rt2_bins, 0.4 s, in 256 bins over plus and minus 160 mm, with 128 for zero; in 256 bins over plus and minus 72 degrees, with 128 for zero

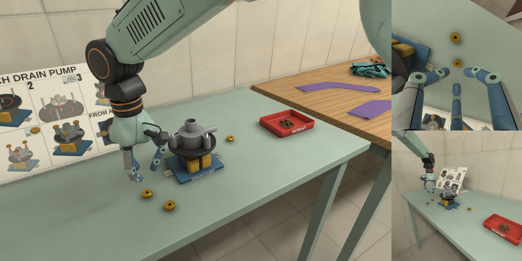R 358 411 89, 0 -2 -100, -28 96 -1, 32, tips 0 -24 146, 20 12 146, -21 12 146. Camera -51 311 422, 86 -6 -51, -10 -99 -5

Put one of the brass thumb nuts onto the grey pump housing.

0 127 130 103 128 128 158 195 128 128 128 128 128 128 128 128 128
